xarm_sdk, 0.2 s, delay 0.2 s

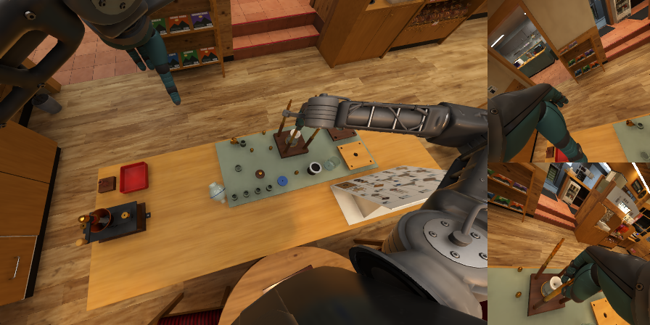R 422 -409 272, 0 0 -100, 63 -78 0, 2, tips 15 36 124, 24 55 125, 5 53 125, -10 43 56. L 531 -38 564, 0 0 -100, -100 0 0, 96, tips 15 12 123, 21 -106 124, 4 -106 125, -13 -107 122. Head -31 67. Camera 210 -30 797, 33 -20 -92, -52 -86 0
right.set_servo_cartesian([422.0, -408.5, 271.8, -179.9, -0.3, 38.7])
right.set_gripper_position(22)
right.move_thumb(15.0, 36.3, 124.1)
right.move_index(24.2, 54.7, 125.1)
right.move_middle(5.4, 52.9, 124.7)
right.move_ring(-10.0, 42.9, 55.7)
left.set_servo_cartesian([531.3, -38.3, 563.6, 180.0, 0.1, -89.9])
left.set_gripper_position(850)
left.move_thumb(15.1, 12.0, 123.1)
left.move_index(21.1, -105.7, 124.2)
left.move_middle(4.0, -106.2, 125.3)
left.move_ring(-12.5, -106.9, 121.6)
head.move(-31.0, 67.1)

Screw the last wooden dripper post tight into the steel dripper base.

right.set_servo_cartesian([421.6, -409.3, 270.4, -180.1, 0.1, 1.2])
right.set_gripper_position(0)
right.move_thumb(17.6, 50.1, 119.8)
right.move_index(21.7, 45.9, 121.8)
right.move_middle(5.4, 49.3, 122.4)
right.move_ring(-10.0, 43.0, 55.8)
left.set_servo_cartesian([531.2, -38.8, 563.7, 180.0, 0.0, -90.0])
